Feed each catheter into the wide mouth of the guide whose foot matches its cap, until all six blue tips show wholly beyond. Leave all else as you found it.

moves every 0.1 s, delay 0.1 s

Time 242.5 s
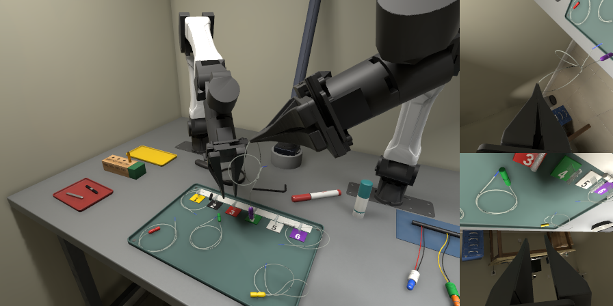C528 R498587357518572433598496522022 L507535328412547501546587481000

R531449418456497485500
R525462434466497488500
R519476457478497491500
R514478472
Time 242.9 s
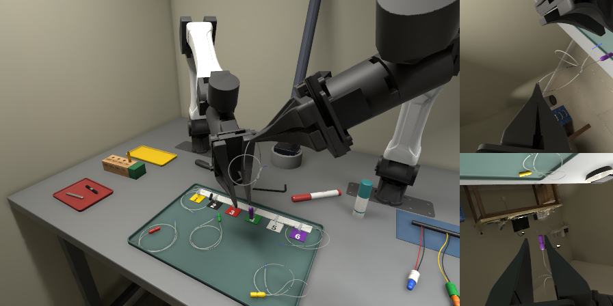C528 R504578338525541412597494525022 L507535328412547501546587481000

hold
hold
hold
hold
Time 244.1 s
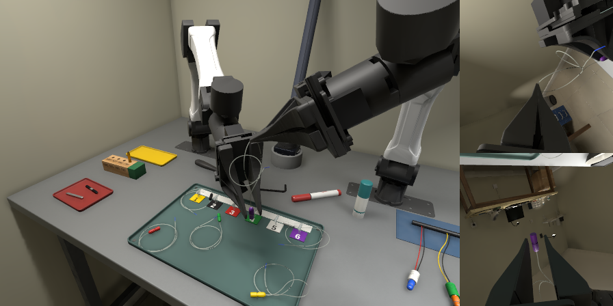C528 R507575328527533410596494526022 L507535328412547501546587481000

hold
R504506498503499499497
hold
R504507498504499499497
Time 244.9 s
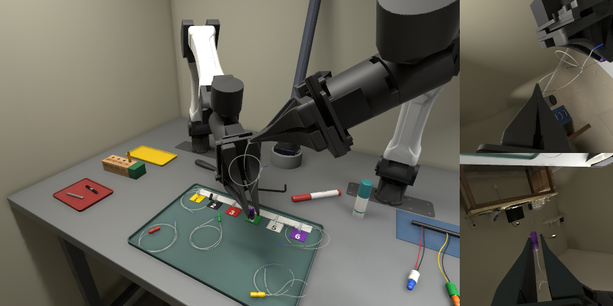C528 R507575328527534410596494526013 L507535328412547500546587481000

hold
R504507499503499498497
hold
hold
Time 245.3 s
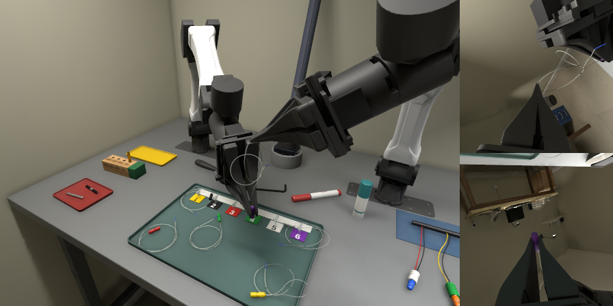C528 R507575328527533410596493526008 L507535328412547500546587481000

hold
hold
R504507499503499499496
R504507499503499499497
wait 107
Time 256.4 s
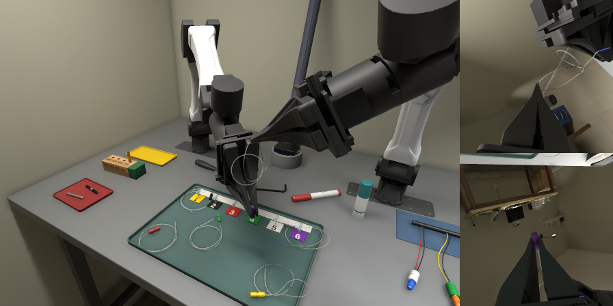C528 R507575328527533410596493526007 L507534328412547500546587481000

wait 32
R501510500502499498500 L504504497494499501500
R499512501502498496500 L506504495486498502500
R499509500503498495500 L506507495481498503500
R500505499503497494500 L505507495476498503500
R500505499504496494500 L502501492473498505500
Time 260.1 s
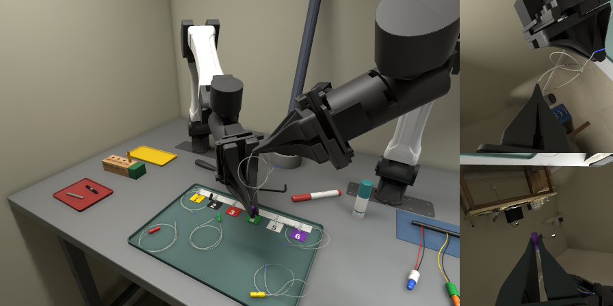C528 R506575328528533410596492527007 L508539328412548498547585478000

R502505500504496494500 L501499489471497505500
R503505500505495494500 L500501488472497504500
R504505500505495493500 L500504487472496503500
R504505500505495493500 L500504486473496502500
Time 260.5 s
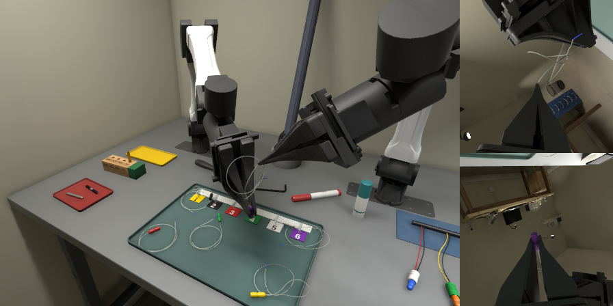C528 R506575328531533411595488529007 L509542326412545488547580463000

R504504500505496493500 L501504486473495501500
R504504499505496493500 L502503486473495500500
R504505499505496494500 L503503486472495500500
R503504499506496494500 L503503486473495499500
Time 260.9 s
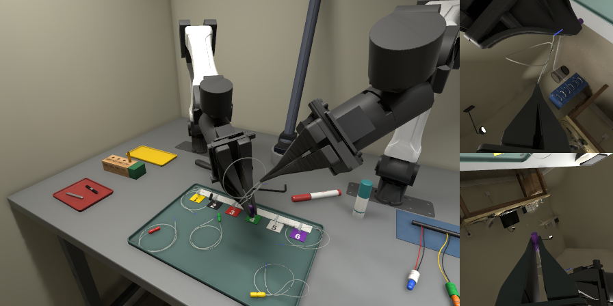C528 R506575328535533413594483531007 L510547323413544476549572451000

R503505499506496494500 L503503485473494498500
R503506500506495493500 L503503485474494498500
R503506500 L503502486475494497500
R503507500506496494500 L503498488479495498500
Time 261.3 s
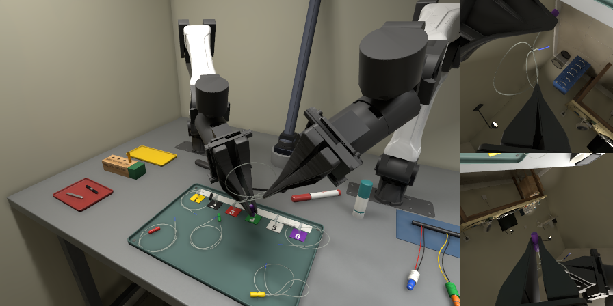C528 R506574328539533414592479534007 L510551321416542465554560441000

R503506499505497496500
hold
hold
hold
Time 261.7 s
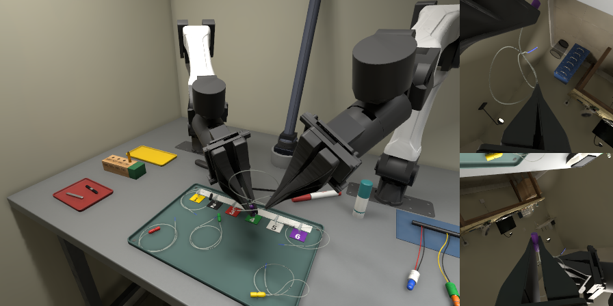C528 R507574328541534415591477535007 L511553318418540458558552437000

hold
hold
L500492502495500502500
hold
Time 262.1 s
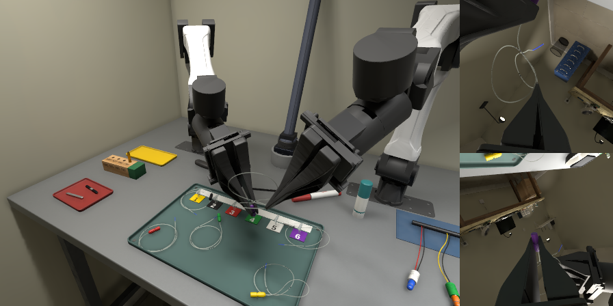C528 R507574328542534416591477535007 L511552317418539457558551436000

hold
hold
hold
hold
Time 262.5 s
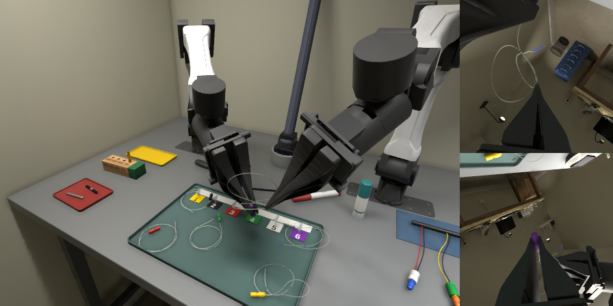C528 R507574328542534416591477535007 L511552317418539457558551436000

hold
hold
hold
hold
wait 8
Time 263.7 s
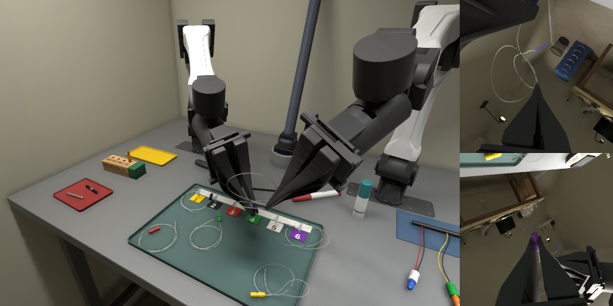C528 R507574328542534416591477535007 L511552317418539457558551436000

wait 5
R501506499
hold
R498501499497498506500 L499492498500500504500
R495494501488498518500 L497493493507501507500
R492491501481496528500 L497496492515502509500
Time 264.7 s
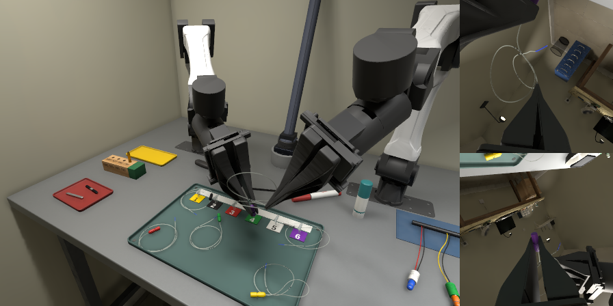C528 R507574328542534415591477535007 L511552317418539457558551436000

R490490501477496535500 L496500495522504510500
R490487502475495538500 L496503496525504509500
R490480499473495539500 L495504501527506508500
R488474497472495540500 L495504505528507508500
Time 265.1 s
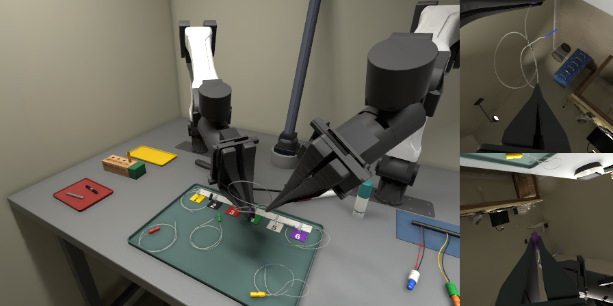C528 R506577330538534414591502542007 L511553315416539463554562443000

R487473496472496541500 L495503507528507507500
R487473497473497541500 L496504506529506506500
R488474498474497542500 L496505506530506505500
R488481498477497543500 L496505505530506504500
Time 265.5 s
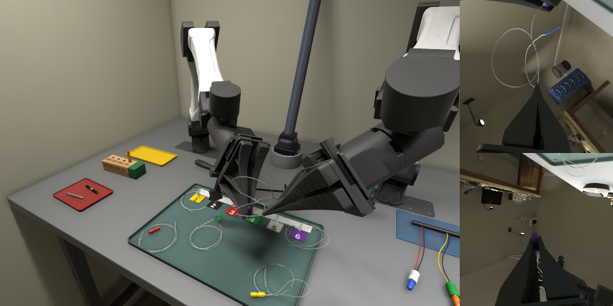C528 R504576329533529410581540543007 L510555315412540475547576455000

R488490498479497544500 L497505505531506503500
R488492498481498544500 L497505505531506502500
R488493499481498544500 L498504505531505501500
R490493499483499545500 L498504505531505500500
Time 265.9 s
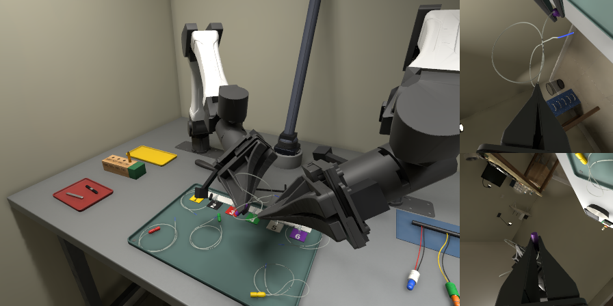C528 R503575329528525407558572537007 L509556315409541489542586472000

R491495500483499545500 L499505505531505499500
R492496500485500546500 L499505505532505498500
R493497502486501547500 L499506504532505497500
R493497502486501547500 L500507504533504496500
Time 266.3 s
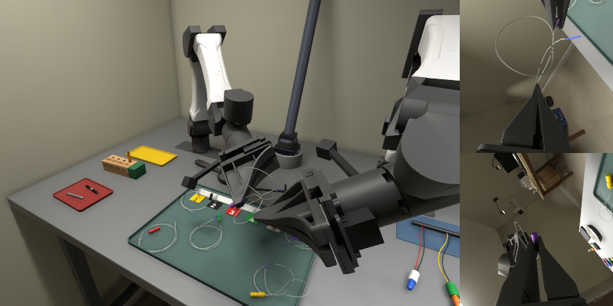C528 R501572329522520405527593526007 L508557316409542503541591490000

R494495503487502547500 L500506504532504495500
R494496503489502539500 L501505504528503495500
R495498502492502529500
hold
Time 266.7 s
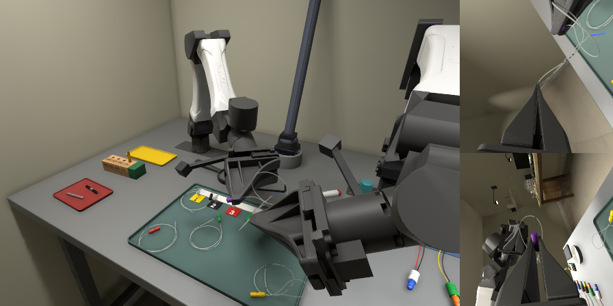C528 R500570330515517403489598516007 L506559316411542516544589510000

hold
hold
hold
hold
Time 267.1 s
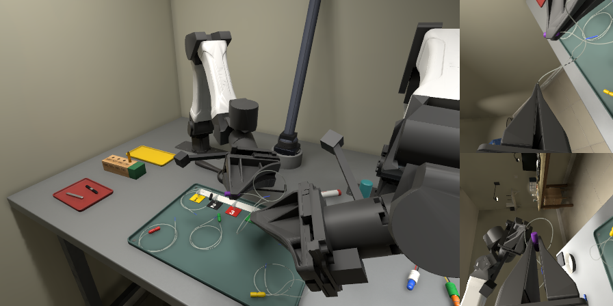C528 R499568330513514402477597511007 L507559318412543521546587517000

hold
hold
hold
hold
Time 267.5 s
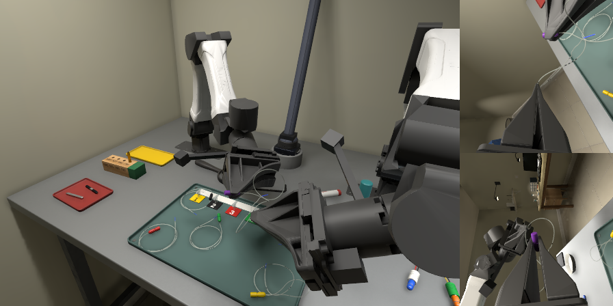C528 R499568330512514402476596511007 L507559318412542521546587517000

hold
hold
hold
hold
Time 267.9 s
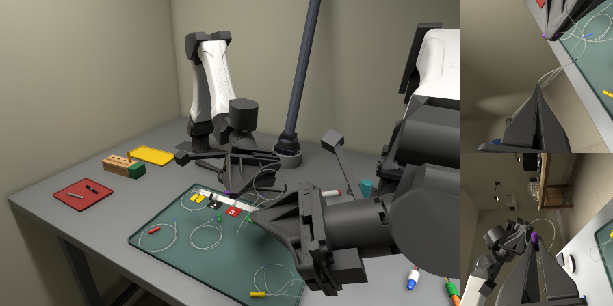C528 R499568330512514402476596511007 L507559318412542521546587517000

hold
hold
hold
hold
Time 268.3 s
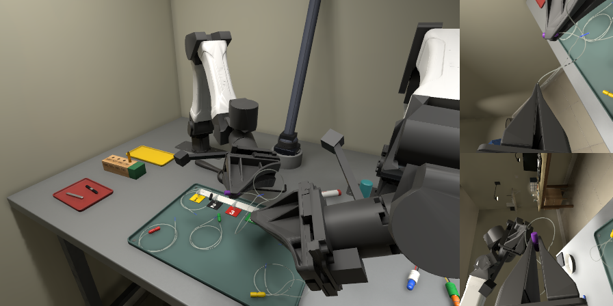C528 R499568330512514402476596511007 L507559318412542521546587517000

hold
hold
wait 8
R498497501500504498500 L500498501500497501500
R498486501500506495500 L499496505495494502500
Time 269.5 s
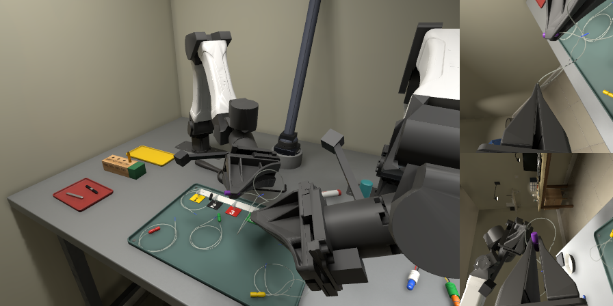C528 R499568330512514402476596511007 L507559318412542521546587517000

R499482500499508494500 L498498506493491502500
R500479500499509493500 L498497507490489503500
R499475500498510493500 L495490500488487504500
R498475500498511493500 L493487497487487505500
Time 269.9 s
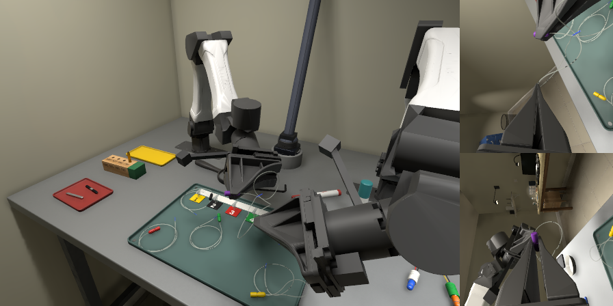C528 R500568330509515402478597513007 L508563320412544518547586521000

R496477501498511493500 L493489496487486505500
R496477502498511493500 L494492495489486504500
R497476502498511494500 L495494495489485504500
R497476502498511494500 L496493495490486504500
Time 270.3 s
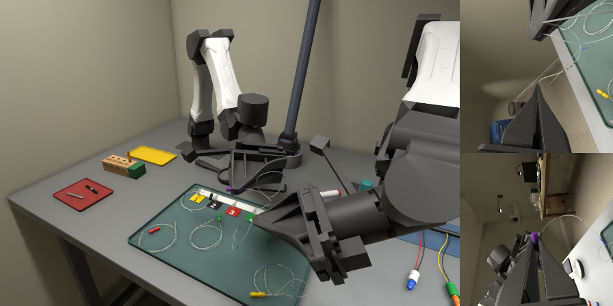C528 R500565330503514401483598514007 L507563321410543505543588518000

L496491495491488504500
hold
hold
hold
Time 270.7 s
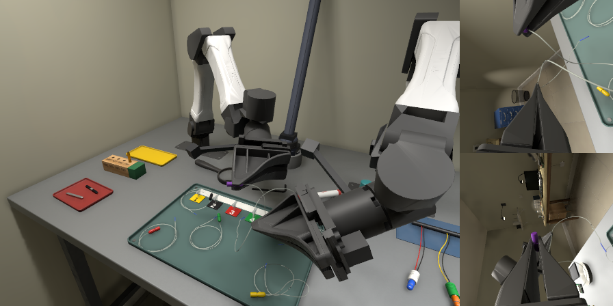C528 R500563330497514401487598514007 L507564320410542494541589519000

hold
hold
hold
hold
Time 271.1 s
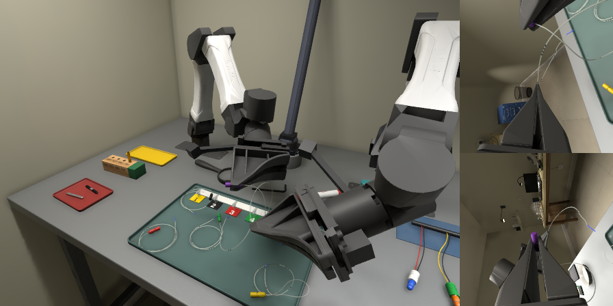C528 R499563330495515401487598515007 L506563319409541491539590518000

hold
hold
hold
hold
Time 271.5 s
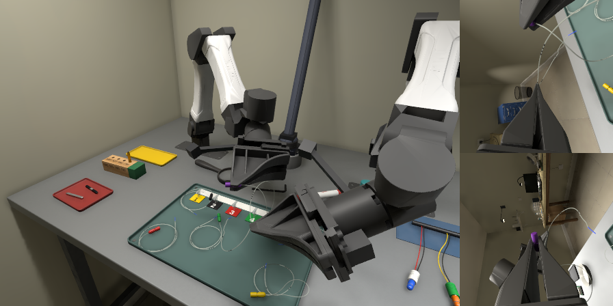C528 R499563330495515401487598515007 L506563319409541491539590518000

hold
hold
hold
hold
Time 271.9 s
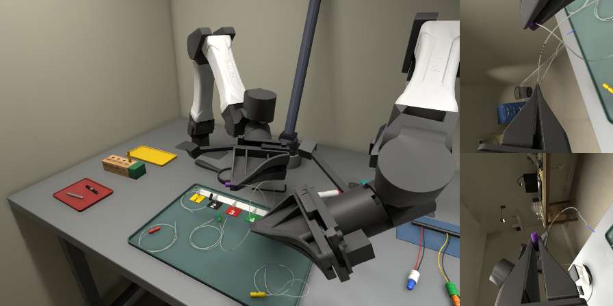C528 R499563330495515401487598515007 L506563319409541491539590518000

hold
hold
hold
hold
hold
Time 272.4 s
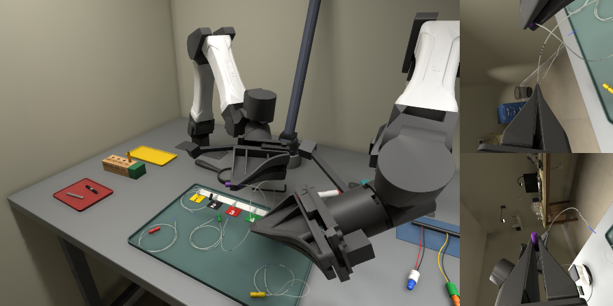C528 R499563330495515401488598515007 L506563319409541491539590518000

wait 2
R499484502501504492500 L500497494494507500500
R499485504504505486500 L501503487490515499500
R500485504509505478500 L500505485486521499500
R501483505511505472500 L498507487485524498500
R500485508514506468500 L500513499486525497500
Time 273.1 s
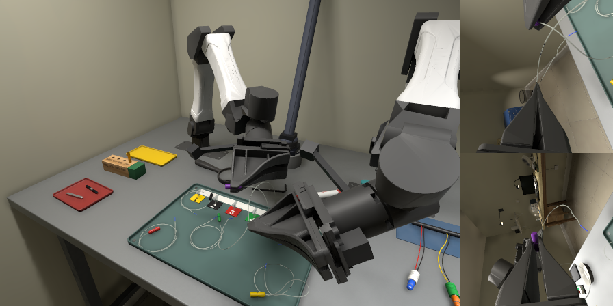C528 R499564330494519402494598519007 L505562316409540495540591508000

R500490510517507466500 L499515510486526497500
R501496513520507464500 L497513514486525498500
R500502515523507463500 L496511514485524499500
R500512517526508462500 L496510513485522500500
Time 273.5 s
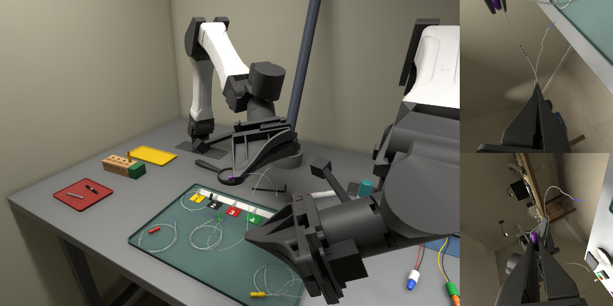C528 R500559330496530405522593529007 L504564314409542506540590485000

R501519518529509462500 L495510513485521500500
R504519520529510460500 L495510513485520501500
R507517521529510459500 L496510512485519501500
R509517521530510458500 L496509511485518502500
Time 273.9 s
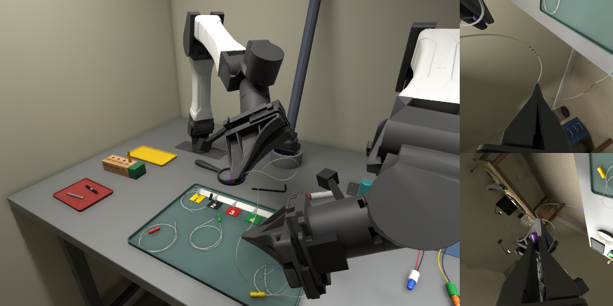C528 R499560332501548412551575542007 L503564316411543514536586464000

R511519522531509457500 L496507510485517502500
R512520522532509456500 L496497509482515503500
R514519523533509455500 L497489509479513504500
R516516523533509455500 L497492509478512504500
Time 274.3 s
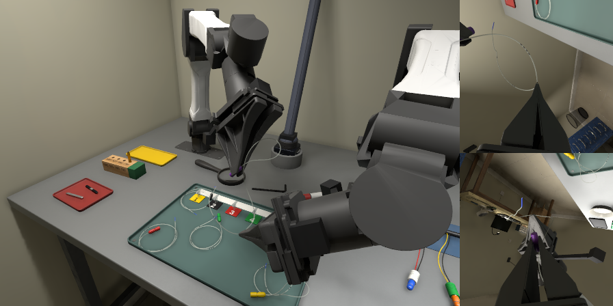C528 R499559334514561422577543547007 L503565317412544519528580447000

R518511523533509454500 L497498509478511504500
R520507522532509453500 L497498509478511504500
R520503521532509452500 L498497509479510504500
R520498515529508451500 L498496509478510505500
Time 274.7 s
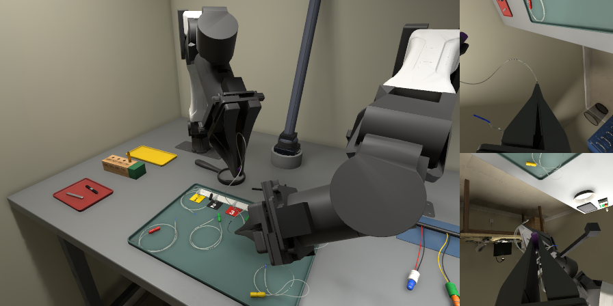C528 R500560337533569435589499545007 L501566319413544521520571433000

R520493509527508450500 L497494508478509505500
R520495510528508450500 L497492507477509506500
R519498512529508452500 L496491506477509506500
R517500510524506461500
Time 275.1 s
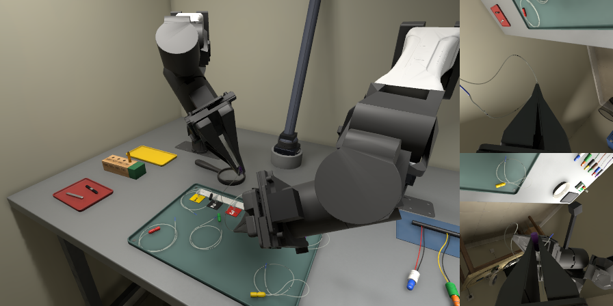C528 R502560340555564446584455531007 L501567321414546523512562422000

L497490501485504505500
L498491500
hold
hold
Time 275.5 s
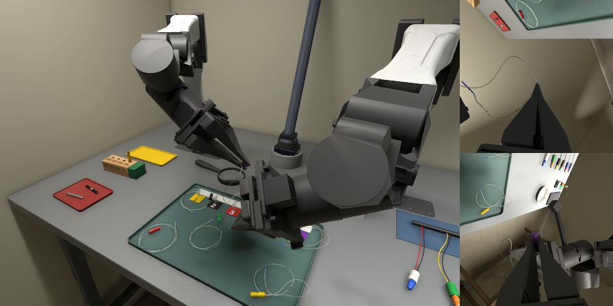C528 R505559343569555453568429516007 L500567322414545522507553416000

hold
hold
hold
hold
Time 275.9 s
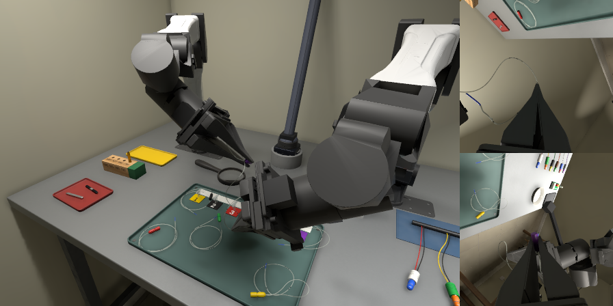C528 R506558343571553454566426516007 L500568322414545522506553415000

hold
hold
hold
hold
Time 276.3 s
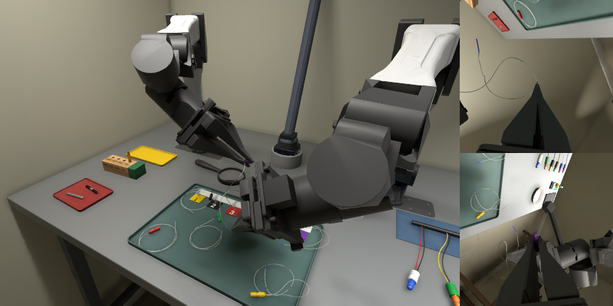C528 R506558343571553454566426516007 L500568322414545522506552415000

hold
hold
hold
hold
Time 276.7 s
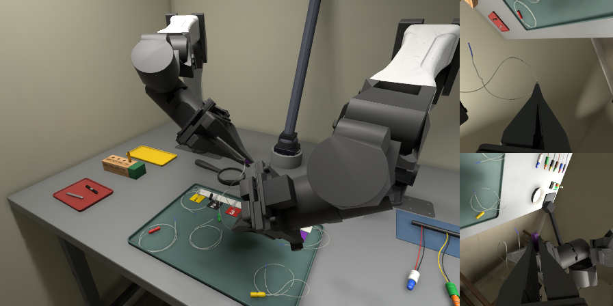C528 R506558343571553454566426516007 L500568322414545522506552415000

hold
hold
hold
hold
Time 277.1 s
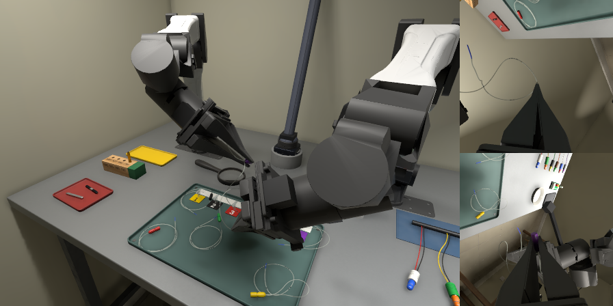C528 R506558343571553454566426516007 L500568322414545522506552415000

hold
hold
hold
hold
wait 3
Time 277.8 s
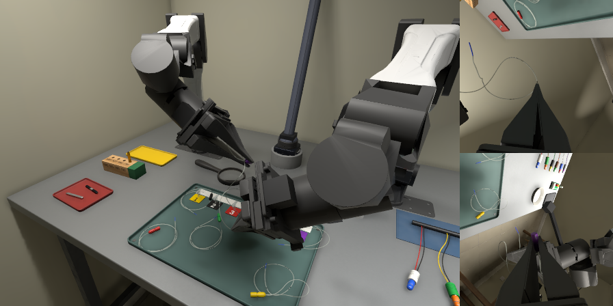C528 R506558343571553454566426516007 L500568322414545522506552415000

hold
hold
hold
hold
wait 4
